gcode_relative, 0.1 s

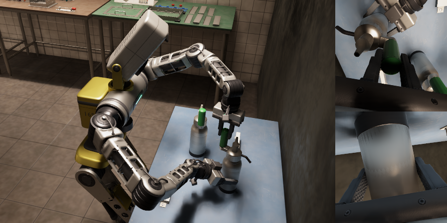R 527 -51 79, 76 49 -43, -54 84 0, 78. L 480 -32 275, -1 0 -100, -95 32 1, 29. Base. Camera 477 -1030 1050, -19 80 -57, 97 25 3

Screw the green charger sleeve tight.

T1 G91 G1 X0.0 Y0.0 Z0.0 A0.0 B0.0 C0.0 S67.6
T2 G91 G1 X-0.1 Y-0.2 Z-0.3 A0.0 B-0.2 C-5.9 S0.6
